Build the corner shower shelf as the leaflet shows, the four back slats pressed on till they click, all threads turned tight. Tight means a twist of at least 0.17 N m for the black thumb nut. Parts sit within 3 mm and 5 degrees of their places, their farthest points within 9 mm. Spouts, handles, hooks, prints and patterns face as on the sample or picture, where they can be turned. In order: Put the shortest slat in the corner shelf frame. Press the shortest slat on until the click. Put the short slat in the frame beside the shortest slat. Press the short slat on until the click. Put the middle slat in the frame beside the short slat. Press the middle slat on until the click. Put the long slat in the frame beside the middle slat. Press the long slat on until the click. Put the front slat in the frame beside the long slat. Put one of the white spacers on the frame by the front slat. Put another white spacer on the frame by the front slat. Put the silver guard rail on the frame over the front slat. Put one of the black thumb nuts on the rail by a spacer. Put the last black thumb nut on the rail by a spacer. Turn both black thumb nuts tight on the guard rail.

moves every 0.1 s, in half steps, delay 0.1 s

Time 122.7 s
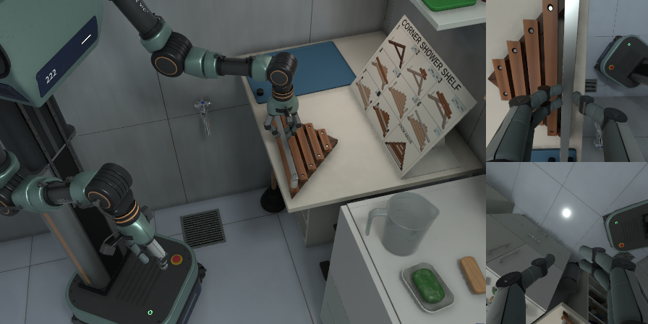C549 R442730385521597487425525561036t500473645i512526647m488526647e360703416 L520751501502600499401501486011t500515645i512486646m488487646e443694525

Lt500497499i500502499m500503499
Lt500501500i500499500m500499500
L500494503t500502500i500498500m500498500
L503480510500498500500t500503500i500497500m500497500
L509466526500496500500t500504500i500496500m500496500
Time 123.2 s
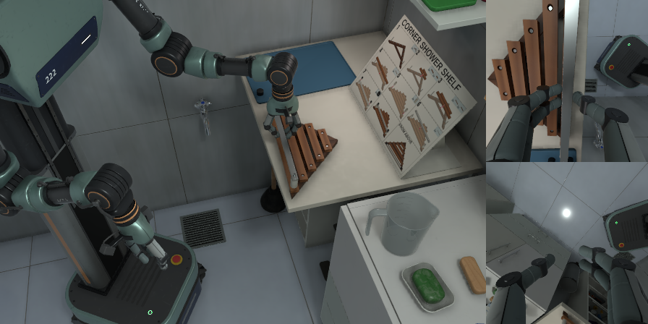C549 R442730385521597487425525561036t500473645i512526647m488526647e360703416 L521750501502600499401502485016t500517645i512484646m488485647e444694526

L522476556500492500500t500506500i500494500m500493500
L534494587502490499500i500494500
L538504606502486499500
L536508610500484500500t500502500
L525510608500484500500
